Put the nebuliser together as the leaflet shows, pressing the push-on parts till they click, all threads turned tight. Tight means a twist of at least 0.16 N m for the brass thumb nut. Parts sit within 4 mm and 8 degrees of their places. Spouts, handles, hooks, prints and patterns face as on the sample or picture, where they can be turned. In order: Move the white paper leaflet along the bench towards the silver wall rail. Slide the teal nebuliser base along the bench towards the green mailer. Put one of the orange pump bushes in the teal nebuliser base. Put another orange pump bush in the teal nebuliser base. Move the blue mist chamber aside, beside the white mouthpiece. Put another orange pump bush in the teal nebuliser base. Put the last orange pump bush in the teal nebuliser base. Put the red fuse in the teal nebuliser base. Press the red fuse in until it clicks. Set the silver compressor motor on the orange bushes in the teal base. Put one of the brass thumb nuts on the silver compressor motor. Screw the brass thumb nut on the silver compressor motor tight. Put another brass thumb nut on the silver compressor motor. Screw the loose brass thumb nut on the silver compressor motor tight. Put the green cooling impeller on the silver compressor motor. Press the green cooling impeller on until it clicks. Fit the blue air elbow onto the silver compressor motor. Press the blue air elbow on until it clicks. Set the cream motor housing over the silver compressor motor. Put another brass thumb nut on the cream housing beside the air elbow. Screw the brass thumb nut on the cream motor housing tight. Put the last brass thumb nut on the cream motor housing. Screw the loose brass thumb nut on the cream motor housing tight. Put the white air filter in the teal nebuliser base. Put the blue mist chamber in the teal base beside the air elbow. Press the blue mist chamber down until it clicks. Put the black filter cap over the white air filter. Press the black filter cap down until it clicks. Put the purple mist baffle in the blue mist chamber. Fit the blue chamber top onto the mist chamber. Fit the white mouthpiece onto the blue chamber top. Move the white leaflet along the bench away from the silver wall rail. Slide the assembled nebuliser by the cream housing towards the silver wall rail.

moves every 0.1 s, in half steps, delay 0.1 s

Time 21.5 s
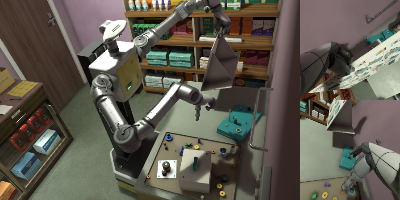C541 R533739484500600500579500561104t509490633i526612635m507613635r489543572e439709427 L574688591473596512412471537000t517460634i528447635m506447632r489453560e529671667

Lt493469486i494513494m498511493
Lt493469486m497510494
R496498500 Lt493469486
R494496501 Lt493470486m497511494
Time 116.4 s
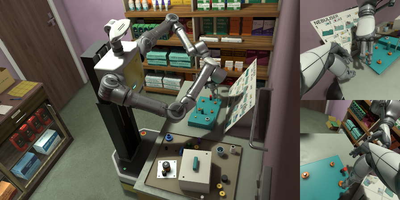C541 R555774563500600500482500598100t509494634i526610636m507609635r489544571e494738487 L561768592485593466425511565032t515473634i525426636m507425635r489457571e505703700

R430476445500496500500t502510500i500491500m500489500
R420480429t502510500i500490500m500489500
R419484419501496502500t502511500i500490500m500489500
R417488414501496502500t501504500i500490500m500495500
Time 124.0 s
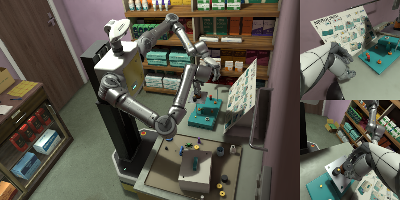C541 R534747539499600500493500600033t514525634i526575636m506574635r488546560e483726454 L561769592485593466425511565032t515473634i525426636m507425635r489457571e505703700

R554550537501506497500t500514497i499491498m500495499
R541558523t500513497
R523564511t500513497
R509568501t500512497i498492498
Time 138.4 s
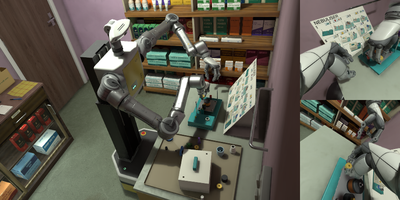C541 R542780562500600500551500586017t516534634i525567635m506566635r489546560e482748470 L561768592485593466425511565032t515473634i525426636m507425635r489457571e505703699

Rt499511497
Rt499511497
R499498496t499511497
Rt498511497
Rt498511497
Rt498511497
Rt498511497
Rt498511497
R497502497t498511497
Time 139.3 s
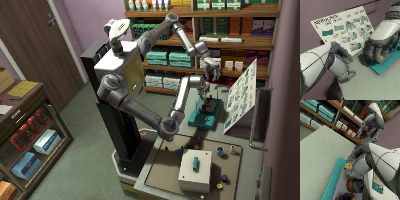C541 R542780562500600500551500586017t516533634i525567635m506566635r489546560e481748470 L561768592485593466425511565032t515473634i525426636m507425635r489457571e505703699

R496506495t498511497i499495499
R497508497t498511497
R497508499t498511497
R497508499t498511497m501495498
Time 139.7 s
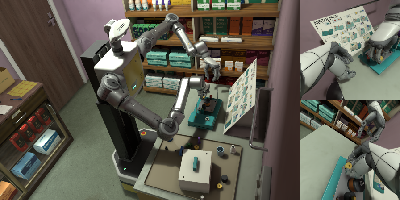C541 R542781562500600500551500586018t516533634i525568635m506566635r489546560e481749469 L561768592485593466425511565032t515473634i525426636m507425635r489457571e505703699

R497508499t498511497
R497508499t498511497
R497506499t498511497
Rt498511497
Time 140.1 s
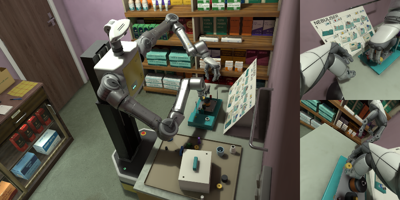C541 R542783562500600500551500586018t516533634i525567635m507566635r489546560e480750469 L561768592485593466425511565032t515473634i525426636m507425635r489457571e505703699

Rt498511497
Rt498511497
Rt498511497
Rt499506498i500497499m500497499
R497500499t500499500i500499500m500499500
Ri500501500m500501500
R497498499
Rt500499500i500502500m500502500
hold
R497490499t499495500i500505500m500506500r500500501 L496498495502504499500
R497478499t499496500r500498505 L493496492502508499500
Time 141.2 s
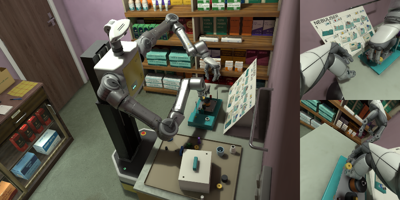C541 R542783562500600500551500586022t515531634i525569635m507568635r489546560e480750469 L561769592485593466425511565032t515473634i525426636m507425635r489457571e505703699

R497464499r500499506 L491496486503516497500
R497452499r500499506 L487496481505522496500
R495444493502504499500t501505500i500496500m500496500r500499507 L485496476507528495500
R494446483503512501500t501508500i500493500m500493500 L483498472507534495500
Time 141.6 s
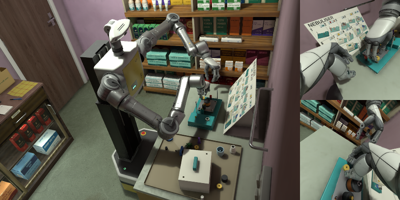C541 R542777562500600500551500586031t515527634i525574635m507574635r489545566e482746469 L560768590483594470432511572032t515473634i525426636m507425635r489457571e508702698

R491452471503520503500t502511500i500490500m500490500 L482498468509536495500
R490456461504526505500t500501500i500499500m499500500 L481496466508536493500
R489462453507532506500t500505499i500497499m499498499r500500499 L480496469508538493500
R487466447508536505500t500500501i500498500m500498500r500500501 L478496470506538493500
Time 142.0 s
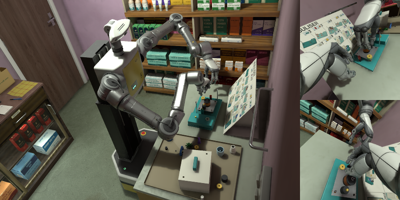C541 R541768558499600502559499581014t516536634i526566635m507566635r489544571e481744465 L557769585481596478449509585032t515473634i525426636m507425635r489457571e514702693

R485472444508538505500t500503500i500496500 L480496469506538493500
R485478444508538504500t500503501i500496501m500496501r500500501 L480498469505536492500
R486482445508540504500t500503499i500499500m500499500 L480500469505536492500
R486486445508540504500t501508498i499497499m500497499r500500498 L481500471505536492500
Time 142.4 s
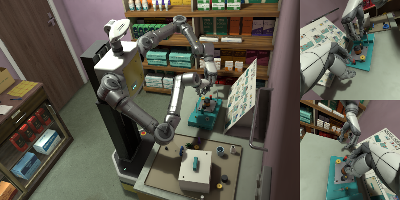C541 R538761546497600509580497560010t516538634i526563636m507564635r489544572e475746458 L553768579481598489477507597032t515473634i525426636m507425635r489457571e521705687

R486488445510538503500t500501500i500499500m500499500r500500499 L481500471503536490500
R485492444509538501500m500499500 L481500471503538490500
R484496444509538501500r500500501 L479502472503538490500
R484500444509538501500 L479504472503536490500
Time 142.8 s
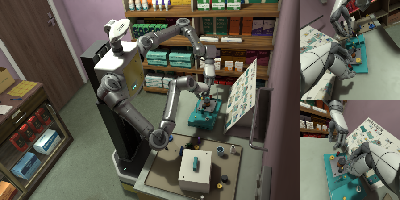C541 R536759536498599516592496539004t517542634i525561635m507562635r489544570e467750452 L550769574485599495500505600032t515473634i525426636m507425635r489457571e526708680

R484504444509538501500 L479506472502536489500
R482510447508538499500 L479506472500536489500
R484516446507538497500 L479508472500536489500e526510461
R486524450507536497500 L479510472499536492500
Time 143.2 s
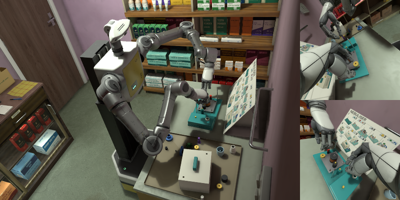C541 R533759524504597523599494508006t517540634i526561636m507562635r489544571e458756449 L546770568493600500530502596032t515473634i525426636m507425635r489457571e531712673

R487534458506530498500 L482512475499532492500
R487544466506526498500 L484516480500526494500
R491548476504518499500 L488520485500520494500
R495546487502510499500 L490524491499512496500
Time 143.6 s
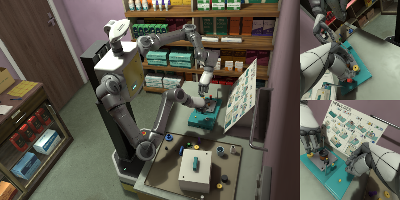C541 R532765516510596526599493488006t517540634i526561636m507562635r489544571e448764449 L543773563498600500549501587032t515473634i525426636m507425635r489457571e535714666

R498532494 L494520496499506498500
R497516499 L497510499
L498502501
hold
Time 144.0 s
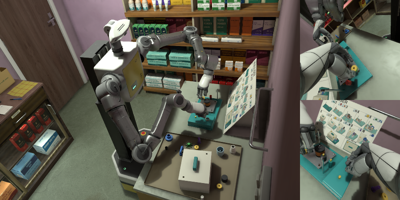C541 R531773513512595527598493481006t517540634i526561636m507562635r489544571e442768450 L542777562500600500556500583032t515473634i525426636m507425635r489457571e536717664

hold
R498504501 L501510502
R498512501 L501522502
R498516501 L499524503
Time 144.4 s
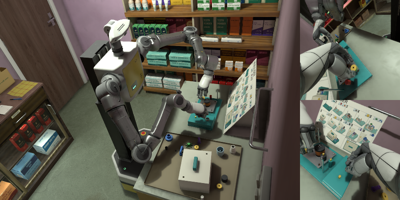C541 R531774513512596527598493481006t517540634i526561636m507562635r489544571e442768450 L542779562500600500555500583032t515473634i525426636m507425635r489457571e536717664

R498514501 L498518501
R498514501 L497510499
R498516501
R497516499
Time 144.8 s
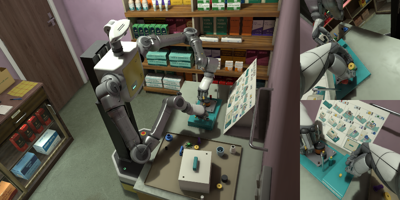C541 R531777513512596527598493481006t517540634i526561636m507562635r489544571e440769450 L542783562500600500555500583032t515473634i525426636m507425635r489457571e535720664

R497516499
R497516499
R498516501 L498498501
R496518501m500500501
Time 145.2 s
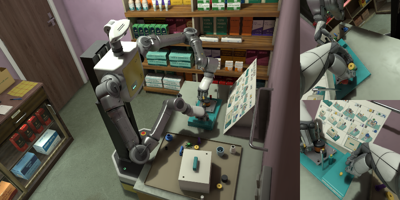C541 R531780513513595527598492481005t517540634i526561636m507561634r489544571e439771451 L542782562500600500555500583032t515473634i525426636m507425635r489457571e535720664

R498524501
R498524501
Rt500499500
Rm500499502
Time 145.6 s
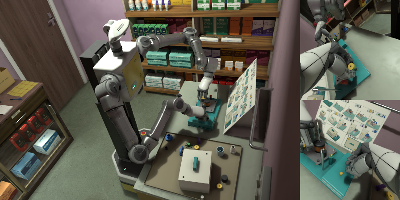C541 R531780513514595527598491481005t517540634i526561636m507562634r489544571e438771451 L542782562500600500555500583032t515473634i525426636m507425635r489457571e535720664

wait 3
Rm499501503
L501500497
Rt500500501
hold
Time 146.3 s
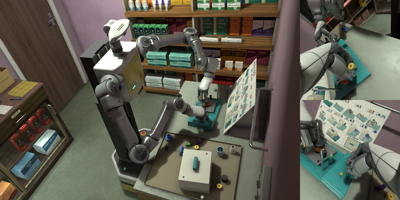C541 R531780513514595526598491481005t517540634i526561636m507560634r489544571e438771451 L542783562500600500555500583032t515473634i525426636m507425635r489457571e536720664

hold
R496526500m500502503
Lt500498500i500502500
Rt500499500 L499498498t501493499i500504499m500502499r500500499
Rm500503504 Lt500497500i500502500m500501500r500500501
L499498498500502500500t501496500i500504500m500504500r500500501
Lt501497500i500504500r500500501
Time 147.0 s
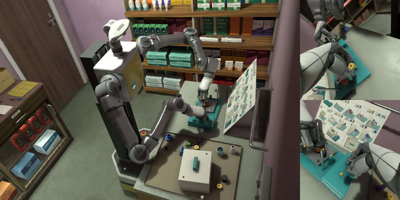C541 R531780513514595526598491482005t517540635i526561636m507560635r489544571e438771451 L542783562500600500555500583025t515469634i525429635m507426635r489457571e536720664

Rt500499500m500504504 L499500498500504500500t501496500i500505500m500505500
L499500498500526500500t500501500m500505500
Rm500505504 L499500496500568500500t500498500i500501500m500500499
L499500496500602500500t501493498i500503499m500501499r500500498
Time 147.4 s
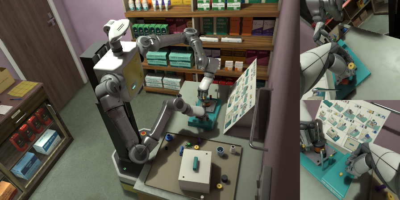C541 R531780513514595526598491482005t517540634i526561636m507560635r489544571e438771451 L542783562500600500561500579020t515468634i526432636m507431635r489457572e536720662

Rm500506504 L499498496500614500500t501488497i499506498m500502499r500500497
L499498496500616500500t501488497m500504499r500500497e536496391
L499498496502616499500t501488497i499508498m500504499r500500497
Rm501507505 L498498494502616499500t501488497r500500497e526482397
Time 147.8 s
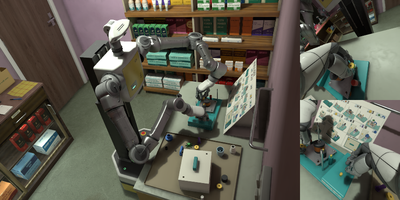C541 R531780513514595526598491482005t517540634i526561636m507560634r489544571e438771451 L543783562500600499599500516017t516466634i526432636m507433634r489456569e543721644

L496498495502616499500t501488497i499509498r500500497e526446398
L499498496502590499500t500494499i499504499m500501500r500500499e522428421
L499498498504546499500t500501500i499500500m500499500r500500502
Rm500508505 L499498498502488499500i499500500
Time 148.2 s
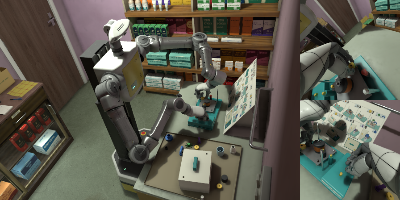C541 R531780513514595526598491481005t517540634i526561636m507560634r489544571e438771451 L542783561500600499586500449017t516466634i526432636m507433634r489456566e548713626

L500498500502432499500t500501500i500500499m500499500
L501498502500398500500t500501500i500499500m500498500e491498574
Rm500508506 L501500502500386500500t500501500
L501500502500384500500t500503500i500497500m500498500
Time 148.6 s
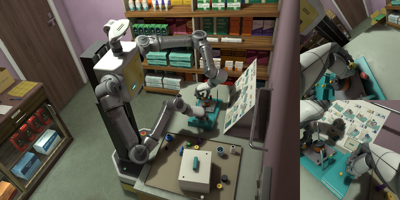C541 R531780513514595526598491482004t517540634i526561636m507560634r489544571e438771451 L542783561500600500594500466020t516468634i526431636m507432634r489456568e548711632

Rm499509506 L501500502500384500500e473490606
L499500503498384501500
L499500503498384501500m500499501r500500502
Rm500510506 L499498503498410501500t501495500i500505500m500502501r500500503e469482578
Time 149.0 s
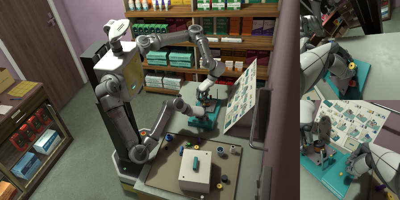C541 R531780513514595526598490482005t517540634i526561636m507560635r489544571e438771451 L543783562501600501584499554025t515471634i526428636m507430634r489456568e543709651

L497498499496454501500i500506500m500504501
Rm500510506 Lt500497500i500502500m500501500
Rm500510506 L499500496498500501500t501493498i499503499m500503499r500500499
Rm500511506 L499500498499526498500t501488496i499505498m500504498r500500497
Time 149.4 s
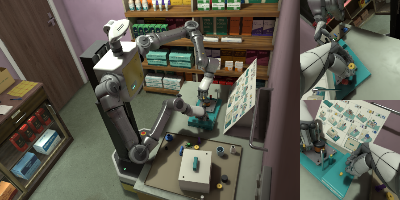C541 R531780513514595526598490482005t517540634i526561636m506560635r489544571e438771451 L542783562500600500556500583020t515468635i526432636m507432636r489456571e539707661

L499500498499570498500t501486496i499506498m499505498
L499500496500602500500t501487497i499507498m499505498r500500497e534518413
L498500494500614500500t501488497r500500497
Rm501512507 L498498494502616499500t501488497r500500497e532510390
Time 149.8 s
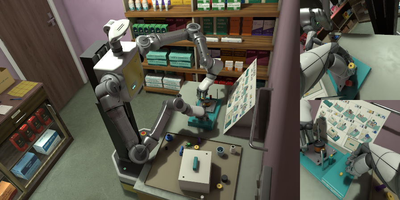C541 R531780513514595526598491482005t517540634i526561636m506560635r489544571e438771451 L543783562500600499584500554017t516466634i526432635m506433635r489456568e543709653

L498500494502618499500t501488496r500500497
L498500494502618499500t501488496r500499497e520500394
L499500496502616499500t500488497r500499497
Rm500513507 L499498496502590499500t500494499i499503499m500502500r500500499
